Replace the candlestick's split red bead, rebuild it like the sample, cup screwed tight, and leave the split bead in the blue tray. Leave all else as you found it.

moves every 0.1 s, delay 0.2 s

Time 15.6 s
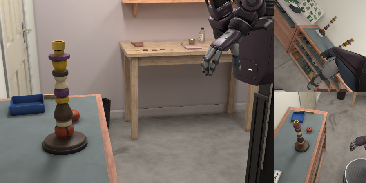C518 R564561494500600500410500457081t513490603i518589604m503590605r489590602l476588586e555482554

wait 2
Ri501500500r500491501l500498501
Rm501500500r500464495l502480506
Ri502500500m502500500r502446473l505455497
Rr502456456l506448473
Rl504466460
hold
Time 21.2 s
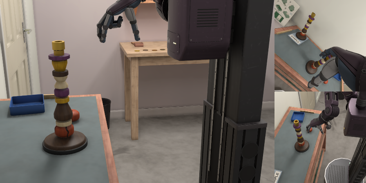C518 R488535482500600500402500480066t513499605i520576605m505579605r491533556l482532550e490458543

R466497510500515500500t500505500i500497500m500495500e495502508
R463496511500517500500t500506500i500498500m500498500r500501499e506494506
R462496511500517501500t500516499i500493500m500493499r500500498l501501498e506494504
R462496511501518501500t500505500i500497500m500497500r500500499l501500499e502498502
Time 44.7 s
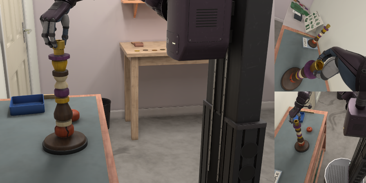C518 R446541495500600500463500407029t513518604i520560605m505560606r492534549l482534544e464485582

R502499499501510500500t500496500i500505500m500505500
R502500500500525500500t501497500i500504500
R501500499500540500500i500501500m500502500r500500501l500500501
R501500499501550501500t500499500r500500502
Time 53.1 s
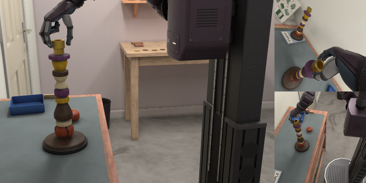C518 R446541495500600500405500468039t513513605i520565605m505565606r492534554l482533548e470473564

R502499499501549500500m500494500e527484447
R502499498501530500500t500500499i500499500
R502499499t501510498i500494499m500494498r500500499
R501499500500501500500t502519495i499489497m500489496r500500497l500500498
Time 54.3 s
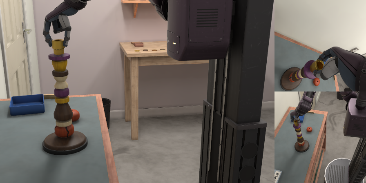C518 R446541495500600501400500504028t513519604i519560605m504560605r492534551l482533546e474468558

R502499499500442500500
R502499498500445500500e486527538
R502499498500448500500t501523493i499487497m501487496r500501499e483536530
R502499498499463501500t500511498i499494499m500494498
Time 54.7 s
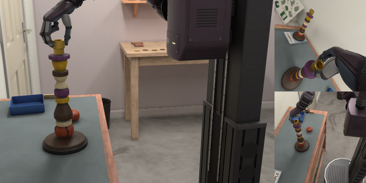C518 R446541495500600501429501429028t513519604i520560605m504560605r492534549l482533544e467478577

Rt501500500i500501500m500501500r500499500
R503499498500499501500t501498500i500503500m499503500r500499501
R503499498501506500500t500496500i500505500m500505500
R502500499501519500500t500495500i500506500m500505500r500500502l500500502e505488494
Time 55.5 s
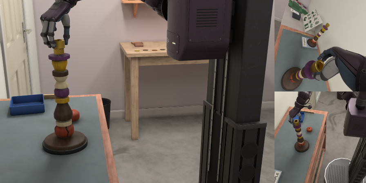C518 R446541495501600501433501425041t513512605i520566605m504565606r492534550l482533545e467478576

R501499499501559501500
R501500499501556501500r500500502e519483446
R502500499501551500500l501500501e527481445
R501500499500540501500t500505500i500495500m500494500e525486456
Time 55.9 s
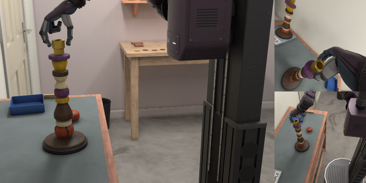C518 R446541495500600500400500496039t513513605i520565605m505565606r492534554l482532549e473470556

R502499499500523501500
R501500501500509500500t500505500i500495500m500494500
R501500501500500499500t500505500i500499500m500499499
R501500500500487500500t500501500i499499500m500498499
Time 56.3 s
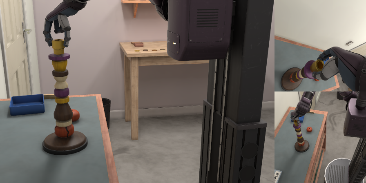C518 R446541495500600500409500542033t513517605i520562606m505562606r492534555l482532550e479467545

R502500499500466500500t500511498i499495499m500495498l500501499
R502499500500449500500t501520494i499489497m500489496r500500497l500500498e482506548
R501499501500442500500t502527491i499485496m500485495
R501499500500441500500t502525491l501500498
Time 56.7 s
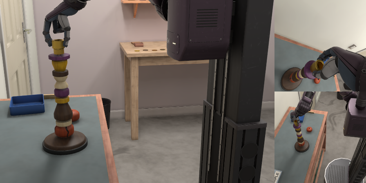C518 R446541495500600500400500503029t513519605i520561605m505562605r492534554l482533549e476467555

R501499499500442500500t501526491m500485495r500500498l501500498
R501498499499444500500i498486496r500500498
R501497499499447500500r500500498l500500498
R501497498499455500500e483537525
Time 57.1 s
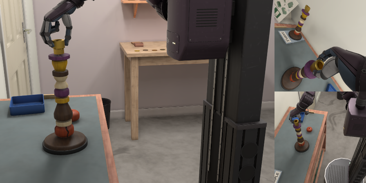C518 R446541495500600501430501428028t513520604i521560605m505561605r492534551l483533547e468477576

R501497498499473501500r500500498l500500498
hold
hold
R502497499500500500500m500487496r500501498l500501499
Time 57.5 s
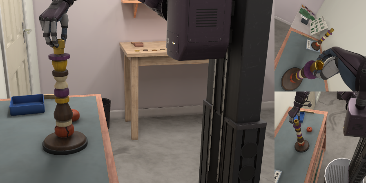C518 R446541495500600500465500406028t514519605i521559605m505560605r492534549l483533544e463486582

hold
hold
R502498499500501500500t500518495i498491498m499491497
R502499499500502500500t500504499i500498499m500498499r500500501
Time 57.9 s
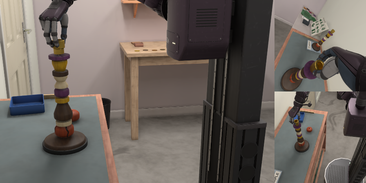C518 R446541495500600500465500406028t513519605i521559605m506560606r492535548l482534543e463487582

R502500499501504500500t500498500i500502500m500501500
R502500499501509500500t501497500i500504500m500504500
R502500499501524500500t501494500i500506500m500506500r500499501l500499501
R502500499500540500500t500495500i499505500r500500502l500500503
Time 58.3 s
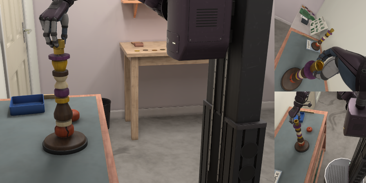C518 R446541495500600500456500410034t513516605i521562605m505563606r492535549l482534543e464485582

R502499499500551500500t499497500i499502500m500501499r500500502l500499503
R501499499500556501500t499500500r499499505l500500505
R500500499500558501500l500500503
R500500499500559500500t500501500r500500504e514485448
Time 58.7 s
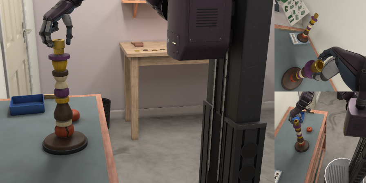C518 R446541495500600500412500453041t513512605i520565605m505566605r492534551l482533547e469474570

R501500499501555500500t500501500r500500502l500500501e520484446
R502500499501549500500t500503500i500498500m500498500l500500501e526484447
R503500499501535500500t500505500i500495500m500496500e522488461
R502499499500518500500t500505500m500496500
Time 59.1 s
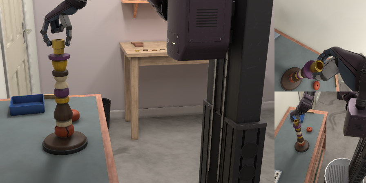C518 R446541495500600500404500528039t513514605i520565605m505565605r492534555l482533549e477468550

R501500500500505500500t500505500i500495500m500496500
R501500501500498500500t500504500i500501500m500501500
R501500500500480500500t500502500i500499500m500499500
R502500500500459500500t500513497i499494499m500495499r500501499l501500499
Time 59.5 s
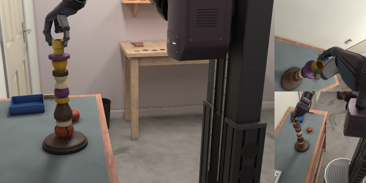C518 R446541495500600500409500542032t513517605i520562605m505562605r492533555l482533550e479466545

R501500501500446500500t501522494i499488498m500489497r500500497l501500498e480509552
R501499501500443500500t501526491i498486497m500486495
R500499500500441500500t501524491r500500498l501500498
R501499500500441500500t501526490i498486496m500486495r500500498l500500498
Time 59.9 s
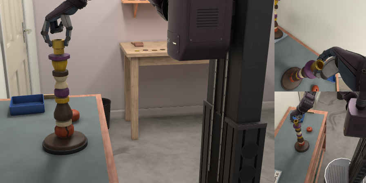C518 R446541495500600500403500476028t514520604i520561605m505562605r492534553l482533548e473469562

R501498500499445500500t501526491r500500498
R501497499499448500500r500500498l500500498
R501497498499460500500e484535522
R501497498499479500500r500500498l500501498
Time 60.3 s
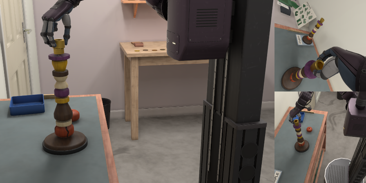C518 R446541495500600501449501414028t514520604i520560605m505561605r492533551l482533546e466481580

hold
hold
Rt500527491i498487497m499487496r500501498l500501499
R501498499t500514497i499494499m500493499r500500499
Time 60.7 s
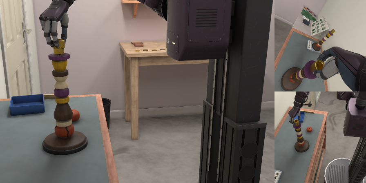C518 R446541495500600500465500406028t514519605i520560605m505561605r492534548l482534544e463487582

R501499499500502500500t501500500i501500500m501500500r500500501l500500501
R501500499500504500500t500498500i500502500m501502500l500499501
R501500499500505500500t500496500i500504500m500504500r500500501
R502500499500515500500t500494500i499506500m500506500r500500502l500500501
R502500499501533500500t499495500i499504500m499504500r500500503l500500502
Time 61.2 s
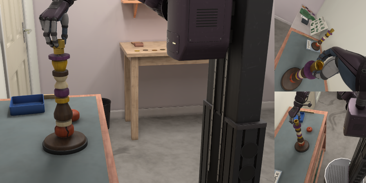C518 R446541495500600500461500408034t514516605i521562605m506563605r492534549l482534545e463486582

R502500499501547500500t499498500i500501500m499500500r500500503l500500503
R502499498500553500500m500498500r500500503
R501499499500557501500t499501500i500499500r500501503
R500500499500559501500r500500503l501499503e514480449
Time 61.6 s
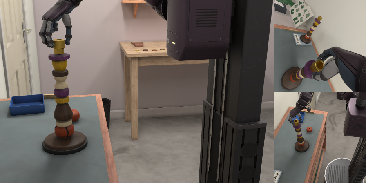C518 R446541495501600500417501444040t513512605i520565605m505566605r492533553l481534547e468476573

R500500499501557500500e518483446
R501500499501552500500e523484447
R502500499501543500500t500506500i500495500m500495500e524487454
R502499499500526501500
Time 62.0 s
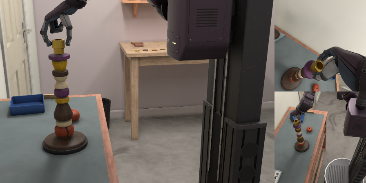C518 R446541495500600500404500527039t512513605i520565605m506565605r492533556l482533550e475468552

R502499500500511501500i500495500m500494500
R501500501500501500500t500505500i500499500m500499500
R501500501500490499500t500503499i500498499m499498499
R502500500500470500500t501514497i499494499m499494498r500501498l500500499e496496524
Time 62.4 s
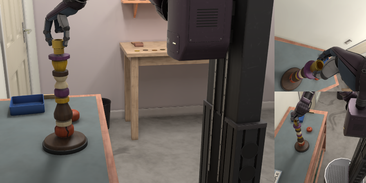C518 R446541495500600500409500542032t513517605i520561606m506562606r492533556l482533550e479467545

R502500500500452500500t502524493i498488498m499488496r500500497l500500498e486503544
R501499500500443500500t502527491i498486497m500486495
R500499500500442499500t501525491r500500498l501500498
R501499500500441500500t501526491i499485496m500486495r500500498l501500498
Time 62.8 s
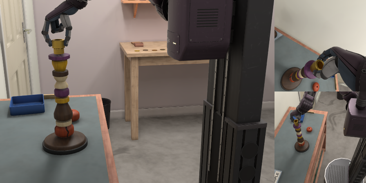C518 R446541495500600500401500486028t514520605i520561606m505561605r492534553l482533548e474468560

R501499499499442500500t500526491r500500498
R501498499499446500500r500500498l500500498
R501497498499453500500e481539528
R501497498499470500500r500500498l500500498
